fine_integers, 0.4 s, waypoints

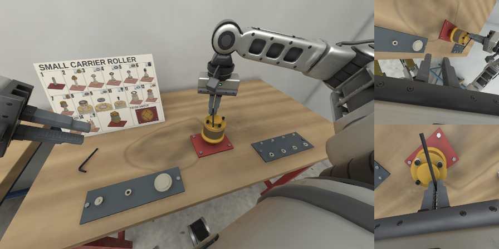R 378 -270 156, 0 0 -100, 58 82 0, 4. L 353 78 240, 1 -71 -71, 0 -71 71, 23. Base. Camera 113 -37 421, 64 -32 -70, -45 -89 0
37843,-27005,15634,-9473,-29952,60,426,35262,7832,23959,23577,90,98,2250,0,0,0

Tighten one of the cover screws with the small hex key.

38559,-26691,15527,-22481,-21899,47,0,35278,7809,23960,23576,87,100,2250,4,-5,1
